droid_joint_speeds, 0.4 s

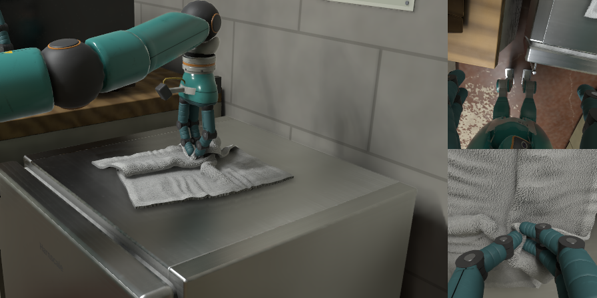R joints 119 55 -71 42 -90 99 116, 685 -321 890, 0 0 -100, 22 98 0, 0, tips 0 -8 146, 12 5 147, -12 6 148. L joints 151 42 -79 86 -57 100 -10, 438 -27 1057, 0 0 -100, 0 -100 0, 126, tips 0 75 145, 12 -74 147, -12 -74 147. Torso joints 336. Camera -43 -1039 1256, 70 63 -34, 68 -74 3

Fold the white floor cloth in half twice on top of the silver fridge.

[0.07, -0.01, -0.01, -0.02, -0.04, 0.01, -0.07, 1.00, 0.000, 0.000, 0.000, 0.000, 0.000, 0.000, 0.000, 0.000, 0.000, 0.00, 0.00, 0.00, 0.00, 0.00, 0.00, 0.00, 0.00, 0.000, 0.000, 0.000, 0.000, 0.000, 0.000, 0.000, 0.000, 0.000, 0.000]
